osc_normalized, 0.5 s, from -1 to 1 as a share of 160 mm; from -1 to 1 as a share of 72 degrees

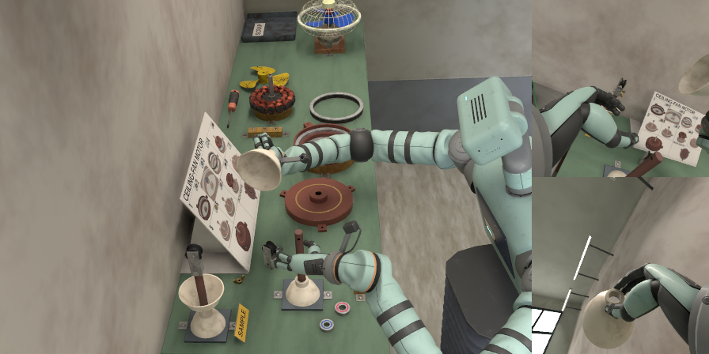R 628 -119 380, -3 97 24, 36 -21 91, 25, tips 14 21 104, 18 58 105, 4 58 105. L 601 59 263, 16 -93 -32, -98 -20 8, 44, tips 12 -11 104, 18 -67 105, 3 -67 105. Base. Camera 680 1096 1224, -3 -80 -60, -99 9 -8

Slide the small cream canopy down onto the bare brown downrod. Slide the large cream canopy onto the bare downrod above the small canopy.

[0.000, 0.000, 0.000, 0.000, 0.000, 0.000, 0.76, 0.000, 0.000, 0.000, 0.000, 0.000, 0.000, 0.000, 0.000, 0.000, 0.076, -0.063, 0.507, -0.284, 0.022, 0.012, -0.09, 0.000, 0.000, 0.000, 0.000, 0.000, 0.000, 0.000, 0.000, 0.000, 0.000, 0.000, 0.000]
